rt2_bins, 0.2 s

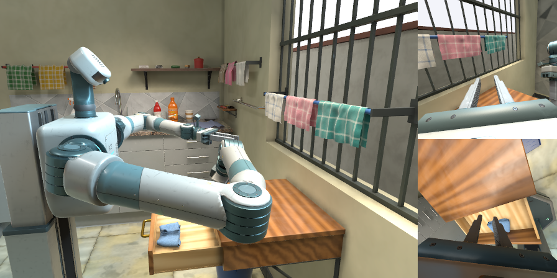R 481 20 908, -12 45 -89, -60 -75 -29, 31. L 613 255 1090, 77 -64 -4, -64 -77 0, 39. Base. Camera 307 -906 1372, 16 96 -23, 99 -16 -1

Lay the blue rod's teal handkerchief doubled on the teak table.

0 139 126 130 141 139 104 193 128 128 128 128 128 128 177 128 128 128
